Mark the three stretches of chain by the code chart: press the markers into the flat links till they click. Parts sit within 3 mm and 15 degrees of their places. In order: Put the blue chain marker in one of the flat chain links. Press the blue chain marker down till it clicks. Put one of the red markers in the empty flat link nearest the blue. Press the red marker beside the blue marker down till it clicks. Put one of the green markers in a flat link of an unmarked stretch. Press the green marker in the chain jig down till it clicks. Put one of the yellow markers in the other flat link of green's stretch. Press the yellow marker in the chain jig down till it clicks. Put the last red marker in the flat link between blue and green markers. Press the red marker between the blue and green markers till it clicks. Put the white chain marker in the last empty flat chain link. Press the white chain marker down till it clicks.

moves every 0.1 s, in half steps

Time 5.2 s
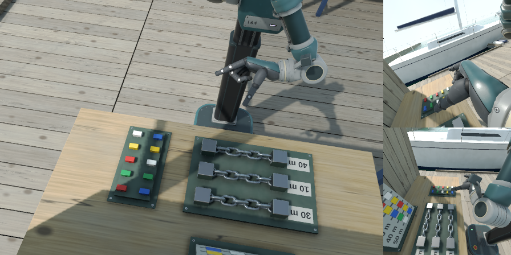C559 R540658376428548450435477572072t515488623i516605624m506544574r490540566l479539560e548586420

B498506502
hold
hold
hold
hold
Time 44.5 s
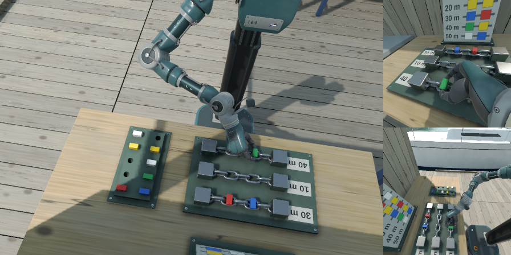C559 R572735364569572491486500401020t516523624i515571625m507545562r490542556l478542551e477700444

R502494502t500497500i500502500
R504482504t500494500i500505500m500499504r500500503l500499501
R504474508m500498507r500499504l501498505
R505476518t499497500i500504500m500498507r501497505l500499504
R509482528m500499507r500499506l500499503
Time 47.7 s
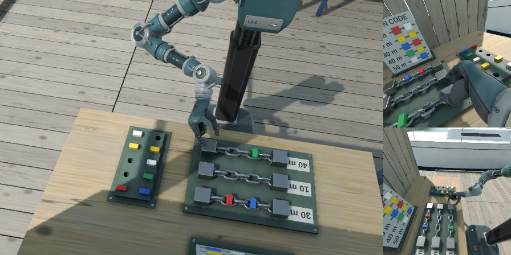C559 R528720370548563438421500439028t515517624i515577625m506544574r490540566l479539560e467700472

R392502501500558502500e503506520
R394504501502558500500e508510512
R400504499512554502500e508510492
R406504497524550505500e509508470
R410506495530548505500e511508456
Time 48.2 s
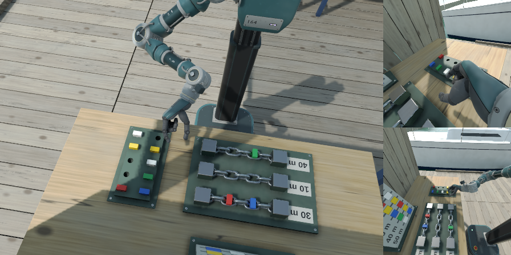C559 R499721369513571431401502483028t515517624i515577625m506544574r490540566l479539560e469701472

R414512495532546505500e513508450
R426524496532540503500e515508454
R442536496528534501500e517508462
R464538499520522501500
R482534499512512500500
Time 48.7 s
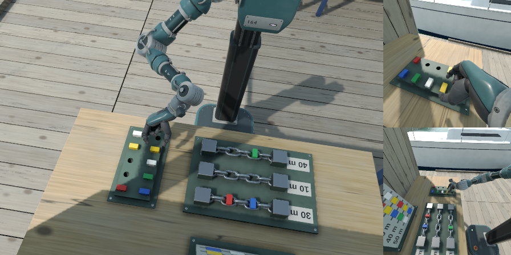C559 R482730368494586449401500513028t515517624i515577625m506544574r490540566l479539560e473703462

R494520502506506500500
hold
hold
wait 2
R502512498
R502522496
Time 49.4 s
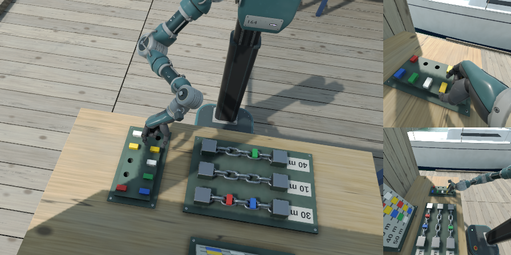C559 R481732368493586450401500515028t515517624i515577625m506544574r490540566l479539560e474704461

R502524498
R502520500t500502500i500497500
R502518502t500508500i500491500
R502516502t500502500i500498500
Rt501508499i501492499m500500498r500500499l500500499
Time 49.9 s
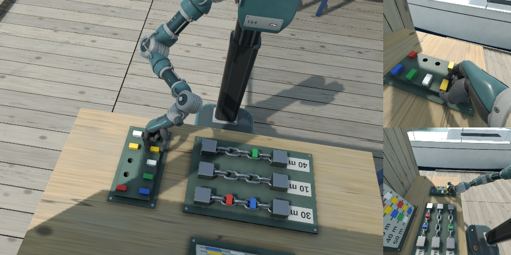C559 R481738367493586450401500515021t515521624i515572626m506544574r490540566l479539560e475706462

Rt500502500i500496500m501500500r500500501l500501500
Rt500503500i500495500m500500501l500501500
Rm500500501r500500501
Rt501509498i501491497m500500498r500500497l500500498
Rt501516496i502485495m500500497
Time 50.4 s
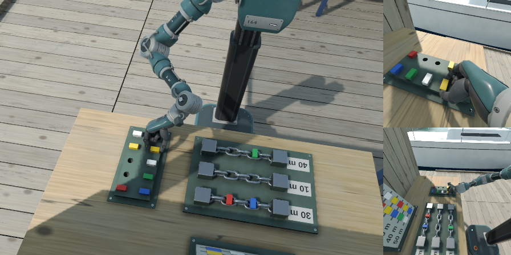C559 R481738367493586450401500515018t515523624i515568625m506543574r490540566l479540559e475706462

Rt501518495i502484495m500500497r500500497l501500497
Rt501518496i502484496m500500497r500500497
Rm500500497r500500497l501501498
Rm500500497r500500497l500500498
R502496502i502483495m500500497r500500497l500500498
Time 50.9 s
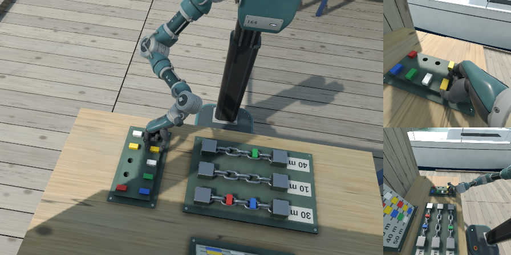C559 R481738367493586450401500515016t515525624i515568625m507544569r490540561l479540555e475706462

R502480502
R504458500498498500500m500500497r500501497l500501498e488488494
R514444502488494502500e482484503
R524438505478486503500m500500497l500501498
R540446505470474501500
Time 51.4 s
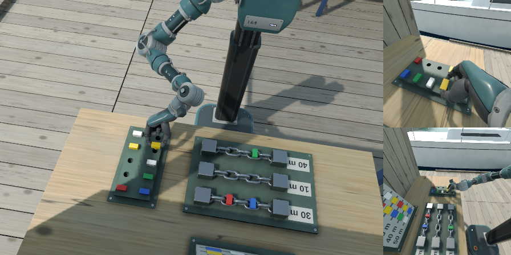C559 R483728367495582443400500509016t515525624i515568625m507544565r490541558l479541553e472703464

R556460504468462499500m500501498r499501499l500501498
R566474502468456499500
R568486502470452497500e470472553
R574492500480448497500r500501499e469466541
R582494498488444498500e473466523
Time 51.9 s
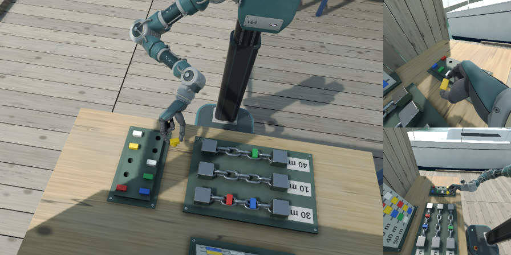C559 R501721367523564427405500469017t515525624i515568625m507545563r490542556l478542551e466698476

R590496497496444498500e478472507
R592500497500442500500e480474493
R594500495500442500500e484476484
R592502495502442500500e487478472
R588502493506446508500e489478456
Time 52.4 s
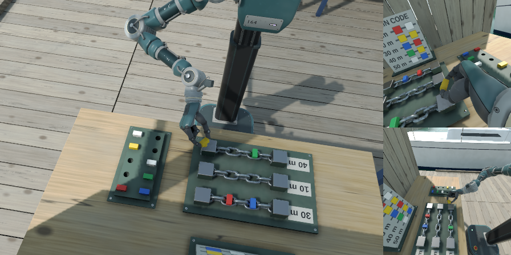C559 R527720367558563448433500425017t515525624i515568625m507545563r490542556l478542551e462692473

R582502492509448518500
R580504492511450524500
R578508492513452528500
R572514494513458528500
R560518496511464524500
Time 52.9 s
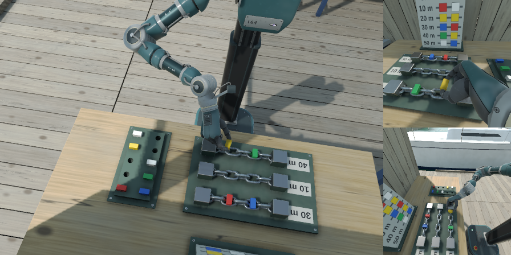C559 R548723366558580482472499404017t515525624i515568625m507545563r490542556l478542551e464690454

R540518499507474520500
R524514501504484514500
R512508502502492508500
hold
hold
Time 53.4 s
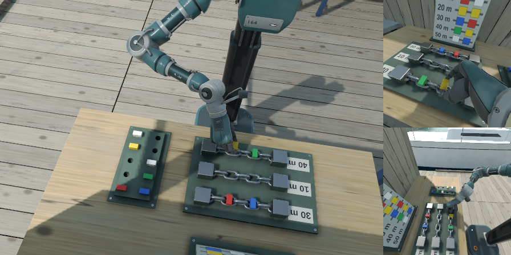C559 R553727366550586493486500401017t515525624i515568625m507545563r490542556l478542551e467689447

hold
hold
R500506500
R500514500
R502520500500498500500
R502522502
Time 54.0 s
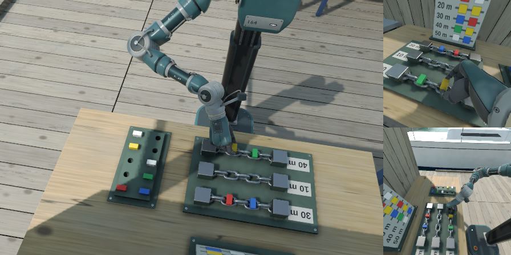C559 R553730366550586494487500401017t515525624i515568625m507545563r490542556l478542551e468690447

R502520502
R502516502
R502512502
R502510502
hold
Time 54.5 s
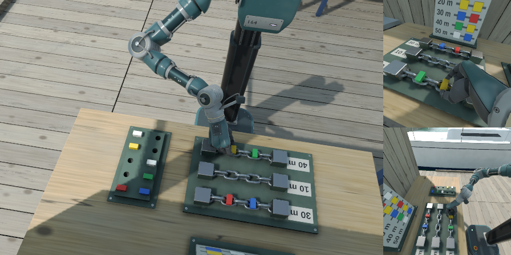C559 R553734366550586494487500401017t515525624i515568625m507545563r490542556l478542551e468692448

R502502502
Rt500517495r500501500
hold
Rt500513497i503487497
Rt500504499i501496499r500499500
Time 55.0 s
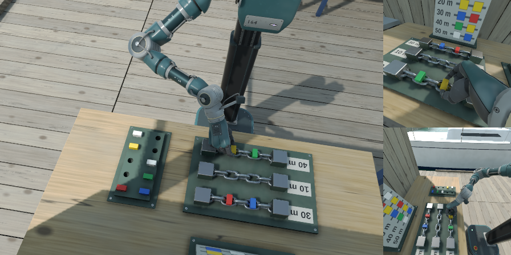C559 R553734366550586494487500401017t515525624i516568625m507545563r490543556l478542551e468692448

R502502500t500499500i499500500
Rt500499500i499501500
R502502502t500498500i499502500
R502500502t500498500i500503500
R502494502t500494500i500506500m500500502r500500501l500499501
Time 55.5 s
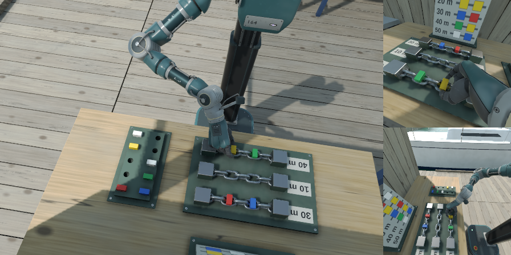C559 R553735366550586494487501401022t515521624i514572625m507545563r490542556l478542551e468692448

R504482504t500495500m500499506r500499502e492488496
R506472508r500499506l500499504
R505474518m500500506r500499505l501497505
R505482528i500501500m500500506l501498506
R507494532r500500502
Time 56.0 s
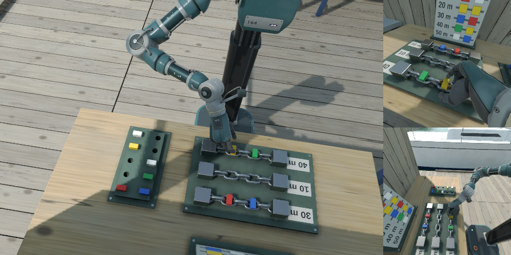C559 R553729370550586494487500401028t515517624i514576625m507544572r490541562l479539557e467690449

R509502528r500500502l500501503
R505514518r500500502l500500502
R502522508m500500501r500500502
R502524502r500500502
R502532504
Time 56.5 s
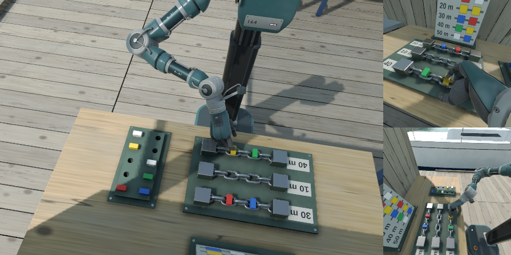C559 R554731373551586491487498401028t515517624i516576625m507544574r490541565l478539559e466691451

R502538504
R504544506i499502501
R504542506508500502500i498503502
R504542506i497504502
Ri497505502
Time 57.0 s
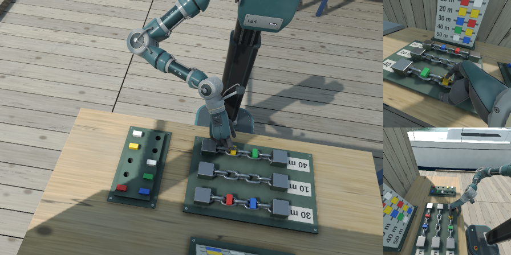C559 R553732373551585488487495401027t515517624i517573625m507544574r490541566l478539559e467692453

Ri496506502
Ri496507502
Ri495508502
R506540506i495508501
R506520504i495509501
R502498502514500500500
R490478496508504492500i496508500e484476502
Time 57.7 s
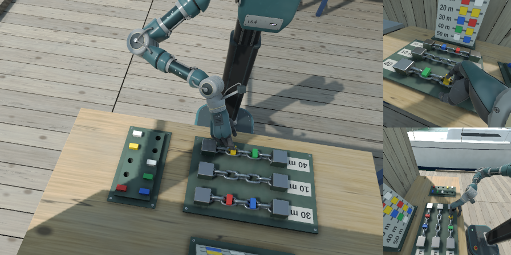C559 R554731373551586491487498401028t515517624i514577626m507544574r490541566l478539559e466692452

R472462489503512482500e473470519
R444458484495524472500i501498499e469472543
R421468478491536468500i502494499
R405478471489544470500
R397488465487548474500
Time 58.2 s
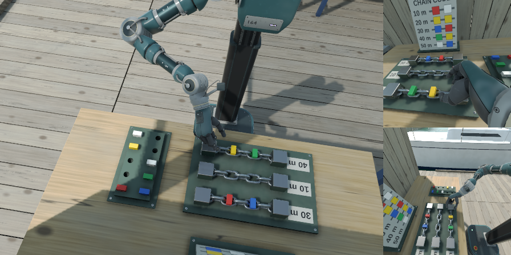C559 R538722367565571473462499408029t515517624i514578625m507544574r490541566l478539559e459687464

R393494461489550480500i501499500
R389496459492552488500
R387496459494556494500e510518516
R387498457496558496500
R387500455496558498500
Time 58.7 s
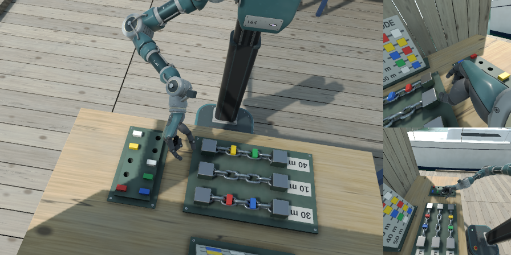C559 R507720354550561439423500437029t515517624i515577625m507544574r490541566l478539559e461691471

R387502455498558500500
R387504455502556500500e527530463
R387504453504556502500e528522447
R387506451508556502500e534520433
R393512453512554502500e538516421
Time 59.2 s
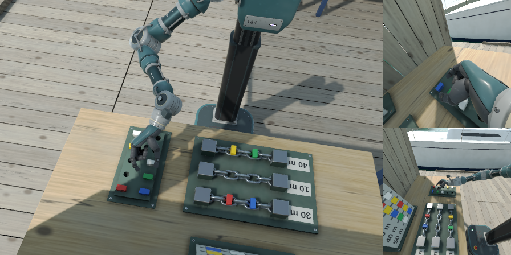C559 R474722340514562423401501483029t515517624i515577625m507544574r490541566l478539559e469698460

R409526459516548502500e540510419
R431538466516540500500e540506425
R459540479514526500500
R482534489512514500500
R496518498
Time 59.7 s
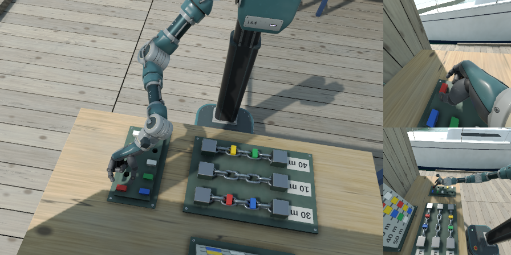C559 R456731332491571431401500514029t515517624i515577625m507544574r490541566l478539559e477700445

R502504500
hold
hold
hold
R502510494
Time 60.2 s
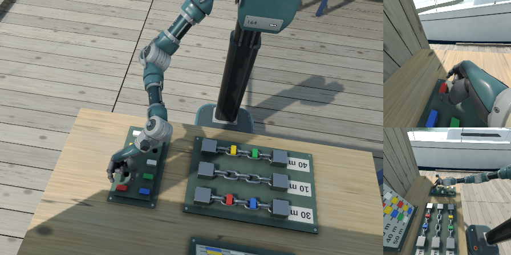C559 R455732331490572431401500514029t515517624i515577625m507544574r490541566l478539559e478700444

R500520488
R500524490
R500520494t500502500i500498500
R502518500t500508500i500492500
R502514502t500501500i500499500
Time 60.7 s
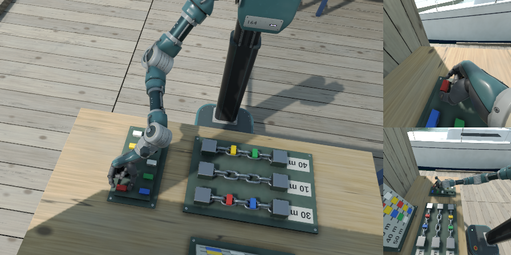C559 R455738329490572431401500514022t515521624i515573625m507544574r490541566l478539559e480701442

R502508502t500507499i500493499m500500499r500500499l500500499
Rt500502500i500497500m499500500r500500501l501500500
Rt500503500i500496500
Rt500499500i500500501
Rt501506499i501493498m500500499r500500499l500501499
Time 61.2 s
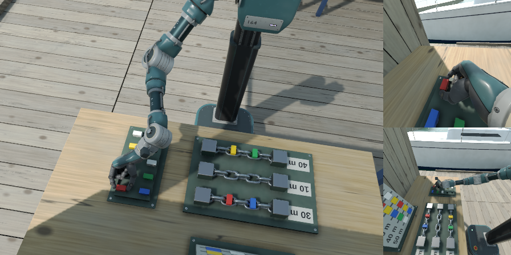C559 R455739329490572431401500514019t515523624i515571626m506543574r490541566l479539559e481702442

Rt501513497i502486496m501500497r500500497l500500497
Rt501518496i502481495
Rt501518496i501484496m500500497r500500497l501500497
Ri502484496m500500497r500500497
Rm500500497l501501498
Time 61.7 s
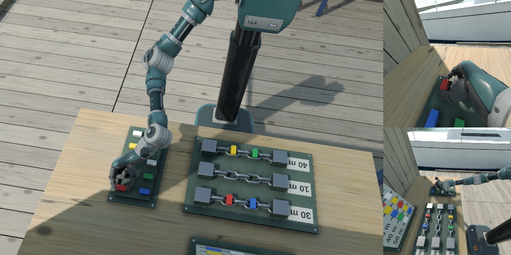C559 R455739329490572431401500514016t515524624i515568625m506543569r490541562l479539555e481702442

R502496502m500500497r500500497l500500498
R502478502
R506458502m500500497r500500497l500500498
R520440505494494502500e482488509
R538436507488486502500m500500497r499501498l500501498e475490523
